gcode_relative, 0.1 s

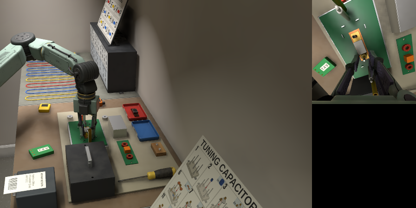R 607 1 73, 0 0 -100, 93 -38 0, 26. Base. Camera 473 -1078 750, 31 84 -45, 95 -31 7

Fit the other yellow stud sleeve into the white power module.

G91 G1 X0.0 Y0.0 Z6.0
